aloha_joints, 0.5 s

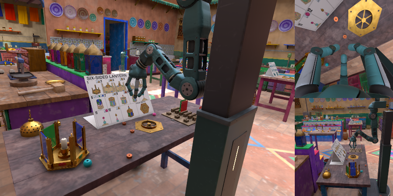R joints -2 -14 140 14 -84 165, 346 44 215, 7 4 -100, -92 -37 -8, 27, tips 0 -22 152, 19 11 153, -19 11 152. Torso joints 799. Base. Camera -350 598 466, 70 -65 -29, -66 -75 6
[-0.039, -0.240, 2.442, 0.252, -1.459, 2.872, 0.18, 0.000, -0.022, 0.152, 0.019, 0.011, 0.153, -0.019, 0.011, 0.152, 0.799, 0.000, 0.000, 0.000]

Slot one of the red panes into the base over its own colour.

[0.471, -0.252, 2.470, 0.340, -1.556, 2.754, 0.18, 0.000, -0.022, 0.152, 0.020, 0.011, 0.152, -0.019, 0.011, 0.152, 0.799, 0.000, 0.000, 0.000]
